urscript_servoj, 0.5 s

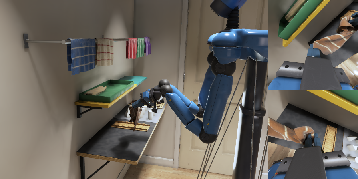R joints -19 6 126 -10 -86 -18, 563 -95 1006, 73 6 -68, 39 -85 34, 11. L joints -20 1 133 -9 -75 -41, 551 81 1055, 86 -15 -49, -48 -59 -65, 2. Torso joints 667. Base. Camera 213 1439 1468, 24 -95 -22, -97 -25 2
servoj([-0.3242, 0.1079, 2.1920, -0.1778, -1.4957, -0.3096]) # right
rq_move(225) # right
servoj([-0.3473, 0.0219, 2.3255, -0.1585, -1.3018, -0.7182]) # left
rq_move(250) # left
set_torso([0.667])
set_base([0.000, 0.000, 0.0000])

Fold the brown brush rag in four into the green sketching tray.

servoj([-0.3155, 0.0880, 2.1765, -0.0959, -1.4256, -0.4219]) # right
rq_move(255) # right
servoj([-0.2297, 0.1588, 2.3848, 0.0720, -1.5376, -1.1076]) # left
rq_move(254) # left
